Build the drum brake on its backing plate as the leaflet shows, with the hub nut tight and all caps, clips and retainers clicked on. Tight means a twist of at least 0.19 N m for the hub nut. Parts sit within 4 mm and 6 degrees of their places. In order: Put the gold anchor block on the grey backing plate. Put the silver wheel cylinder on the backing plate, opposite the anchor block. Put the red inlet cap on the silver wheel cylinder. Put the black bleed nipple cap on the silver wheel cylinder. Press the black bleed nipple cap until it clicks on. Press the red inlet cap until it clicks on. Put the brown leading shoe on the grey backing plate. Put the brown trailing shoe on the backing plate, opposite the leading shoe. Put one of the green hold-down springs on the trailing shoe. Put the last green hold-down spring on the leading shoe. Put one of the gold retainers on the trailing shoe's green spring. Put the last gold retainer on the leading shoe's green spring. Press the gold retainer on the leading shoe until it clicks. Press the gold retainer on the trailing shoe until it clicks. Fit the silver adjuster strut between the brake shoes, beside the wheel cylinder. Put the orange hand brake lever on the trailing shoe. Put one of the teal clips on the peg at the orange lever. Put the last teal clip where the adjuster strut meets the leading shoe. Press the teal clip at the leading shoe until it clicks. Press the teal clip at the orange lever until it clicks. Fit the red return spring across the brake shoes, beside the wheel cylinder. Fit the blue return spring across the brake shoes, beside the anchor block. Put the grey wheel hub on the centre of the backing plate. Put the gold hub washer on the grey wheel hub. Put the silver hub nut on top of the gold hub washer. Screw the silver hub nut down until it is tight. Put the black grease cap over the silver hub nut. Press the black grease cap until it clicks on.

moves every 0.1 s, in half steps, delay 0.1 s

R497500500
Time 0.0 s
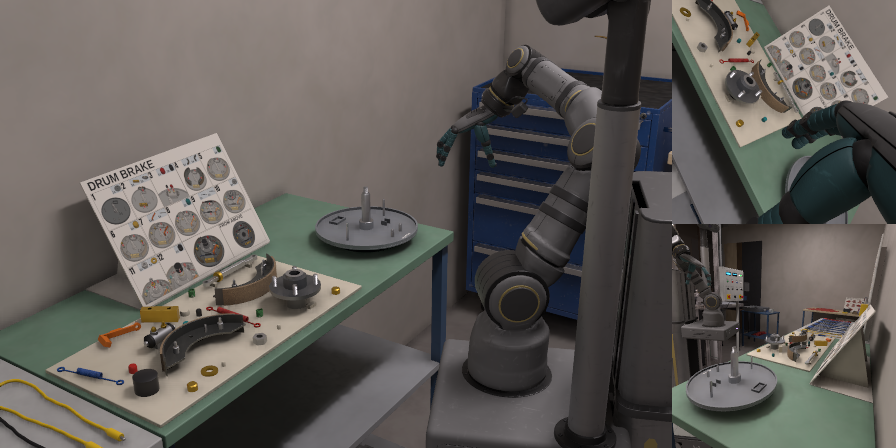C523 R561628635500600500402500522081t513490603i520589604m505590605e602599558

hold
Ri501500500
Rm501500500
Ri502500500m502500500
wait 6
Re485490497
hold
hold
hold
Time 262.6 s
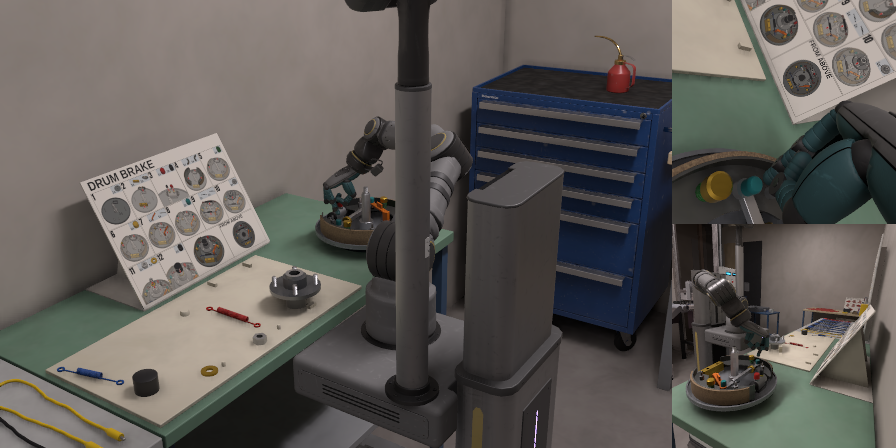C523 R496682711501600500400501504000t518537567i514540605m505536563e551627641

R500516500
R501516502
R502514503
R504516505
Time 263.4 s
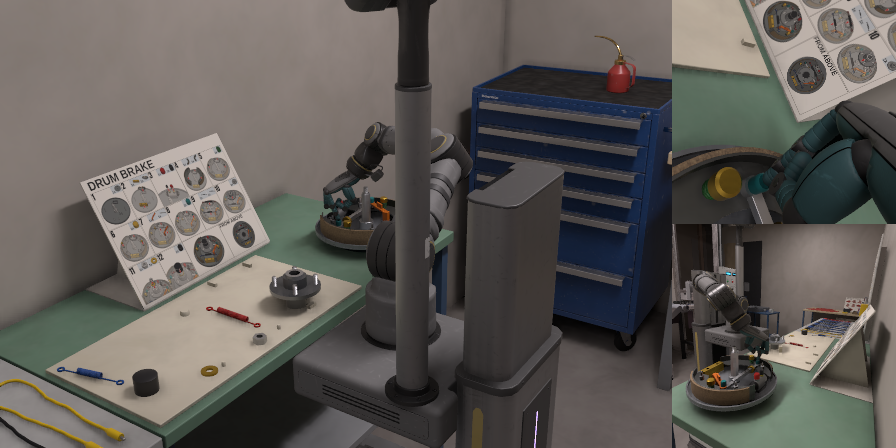C523 R496685711500600501400500503000t518537567i515539604m505536562e551629641

hold
R502510503
R500496500i499503501
R499482498
R499470498
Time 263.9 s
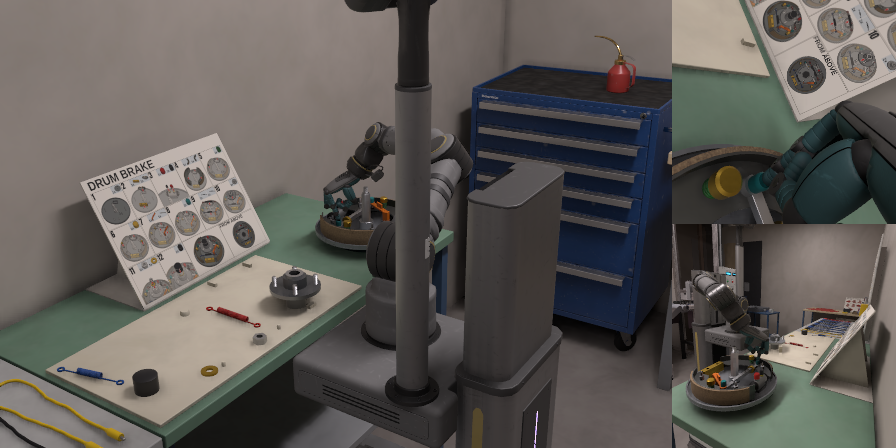C523 R496685711500600500400500504000t518537567i515540604m505536562e551629641

R497468500
Ri500499500
hold
hold
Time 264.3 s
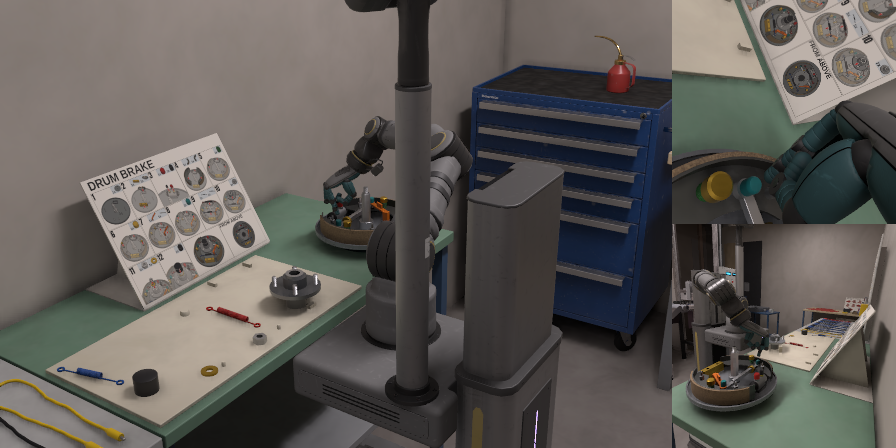C523 R496681711501600500400501504000t518537567i514542605m505536562e550627641

Ri500499500
hold
R501498502500504500500
R509486516500516500500
R520472533500530500500
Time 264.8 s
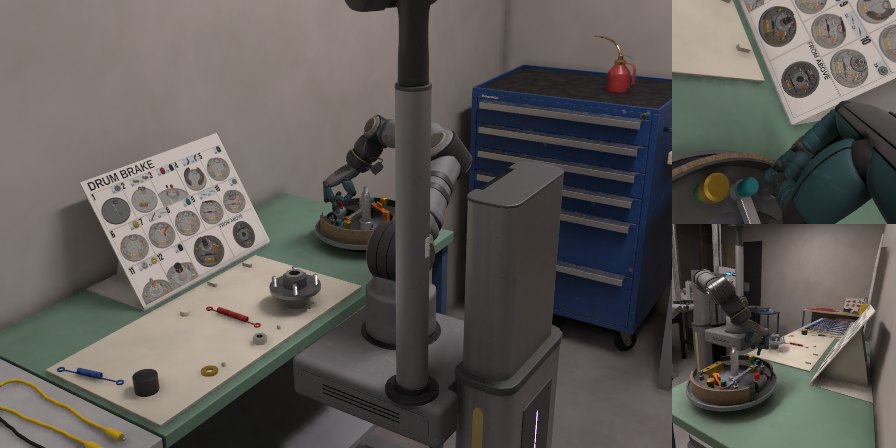C523 R496681711501600500400501504000t518537567i515540604m505536562e550627641

R529464548500542500500
R535462556500550500500
R537462558500552500500
R538462559500554500500e493490498
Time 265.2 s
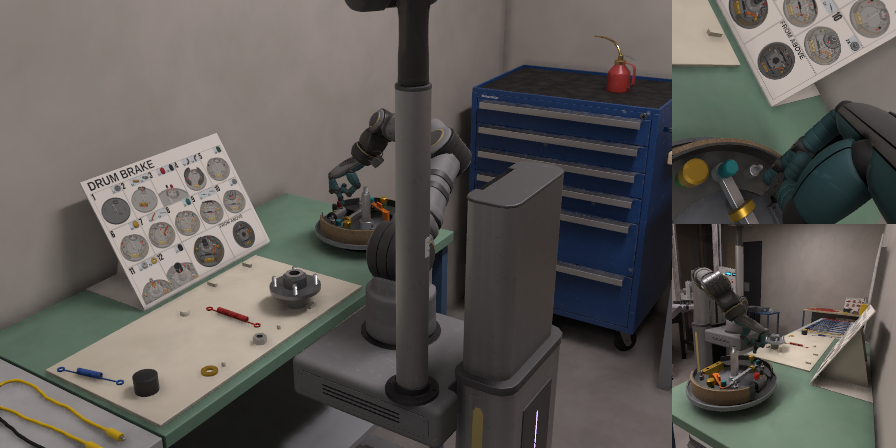C523 R499676717501600500402501521000t518537567i515539604m505536562e550625640

R538470559500554500500
R538478559502554499500
R537494555502554499500
R536506550502554499500
